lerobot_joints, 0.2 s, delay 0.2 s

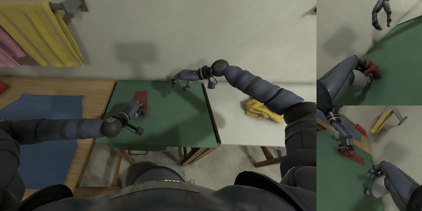R joints 62 52 -67 92 110 -47 -48, 568 -145 892, 11 29 -95, 33 89 31, 31, tips 15 24 124, 21 70 125, 4 70 125, -12 70 122, -28 72 110. L joints 61 49 -99 130 -6 -62 86, 464 81 821, 36 -15 -92, -85 35 -39, 4, tips 17 -47 118, 21 -66 125, 4 -65 124, -13 -65 122, -28 -66 109. Torso joints 642. Base. Head -3 54. Camera 123 -4 1344, 59 -4 -81, -6 -100 0
{"right_j1.pos": 62.2, "right_j2.pos": 51.5, "right_j3.pos": -67.3, "right_j4.pos": 92.2, "right_j5.pos": 110.3, "right_j6.pos": -47.1, "right_j7.pos": -47.6, "right_grip.pos": 32, "right_thumb_x.pos": 14.8, "right_thumb_y.pos": 24.2, "right_thumb_z.pos": 124.0, "right_index_x.pos": 20.9, "right_index_y.pos": 69.8, "right_index_z.pos": 125.4, "right_middle_x.pos": 4.0, "right_middle_y.pos": 69.9, "right_middle_z.pos": 125.2, "right_ring_x.pos": -12.4, "right_ring_y.pos": 70.0, "right_ring_z.pos": 121.9, "right_little_x.pos": -28.0, "right_little_y.pos": 71.8, "right_little_z.pos": 109.5, "left_j1.pos": 61.3, "left_j2.pos": 48.8, "left_j3.pos": -99.4, "left_j4.pos": 129.8, "left_j5.pos": -6.4, "left_j6.pos": -62.2, "left_j7.pos": 86.0, "left_grip.pos": 4, "left_thumb_x.pos": 17.2, "left_thumb_y.pos": -46.7, "left_thumb_z.pos": 118.4, "left_index_x.pos": 20.9, "left_index_y.pos": -65.7, "left_index_z.pos": 124.5, "left_middle_x.pos": 3.6, "left_middle_y.pos": -65.2, "left_middle_z.pos": 123.7, "left_ring_x.pos": -12.8, "left_ring_y.pos": -65.4, "left_ring_z.pos": 122.2, "left_little_x.pos": -27.6, "left_little_y.pos": -66.4, "left_little_z.pos": 109.2, "t1.pos": 641.6, "forward.pos": 0.0, "left.pos": 0.0, "turn_left.pos": 0.0, "pan.pos": -3.4, "tilt.pos": 53.9}

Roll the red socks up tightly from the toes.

{"right_j1.pos": 62.2, "right_j2.pos": 51.5, "right_j3.pos": -67.3, "right_j4.pos": 92.1, "right_j5.pos": 110.3, "right_j6.pos": -47.2, "right_j7.pos": -47.6, "right_grip.pos": 32, "right_thumb_x.pos": 14.9, "right_thumb_y.pos": 24.5, "right_thumb_z.pos": 124.0, "right_index_x.pos": 20.8, "right_index_y.pos": 69.9, "right_index_z.pos": 125.4, "right_middle_x.pos": 4.0, "right_middle_y.pos": 69.6, "right_middle_z.pos": 125.1, "right_ring_x.pos": -12.4, "right_ring_y.pos": 69.8, "right_ring_z.pos": 121.9, "right_little_x.pos": -27.9, "right_little_y.pos": 71.7, "right_little_z.pos": 109.5, "left_j1.pos": 59.0, "left_j2.pos": 49.4, "left_j3.pos": -100.5, "left_j4.pos": 129.7, "left_j5.pos": -14.4, "left_j6.pos": -62.3, "left_j7.pos": 89.7, "left_grip.pos": 0, "left_thumb_x.pos": 20.8, "left_thumb_y.pos": -72.1, "left_thumb_z.pos": 103.0, "left_index_x.pos": 19.8, "left_index_y.pos": -40.1, "left_index_z.pos": 115.2, "left_middle_x.pos": 4.3, "left_middle_y.pos": -52.9, "left_middle_z.pos": 119.8, "left_ring_x.pos": -12.8, "left_ring_y.pos": -60.5, "left_ring_z.pos": 121.2, "left_little_x.pos": -27.6, "left_little_y.pos": -62.4, "left_little_z.pos": 109.2, "t1.pos": 641.6, "forward.pos": 0.0, "left.pos": 0.0, "turn_left.pos": 0.0, "pan.pos": -3.3, "tilt.pos": 53.8}
